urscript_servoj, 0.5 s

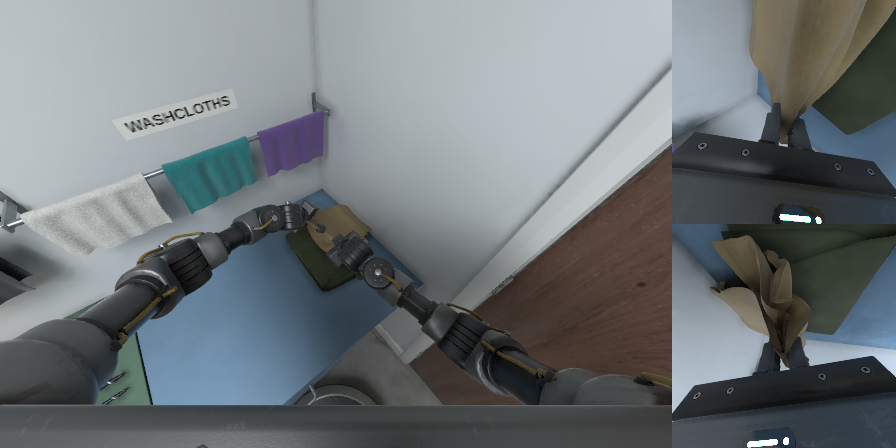R joints 25 6 -50 84 3 -61 6, 601 -11 933, 65 19 -74, -58 75 -32, 11. L joints 51 13 -68 57 -21 -36 134, 730 96 934, 66 -19 -73, -49 62 -61, 11. Torso joints 930. Base. Head 0 50. Camera 127 0 1621, 64 0 -77, 0 -100 0
servoj([0.4437, 0.0984, -0.8799, 1.4613, 0.0599, -1.0630, 0.1024]) # right
rq_move(229) # right
servoj([0.8852, 0.2299, -1.1843, 1.0008, -0.3646, -0.6274, 2.3349]) # left
rq_move(229) # left
set_torso([0.930])
set_base([0.000, 0.000, 0.0000])
set_head([0.0008, 0.8809])

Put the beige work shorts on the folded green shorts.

servoj([0.4094, 0.0262, -0.9035, 1.3414, 0.0801, -1.0043, 0.1291]) # right
rq_move(241) # right
servoj([0.8920, 0.2121, -1.2130, 0.9059, -0.4889, -0.6686, 2.3348]) # left
rq_move(240) # left
set_torso([0.931])
set_base([0.000, 0.000, -0.0003])
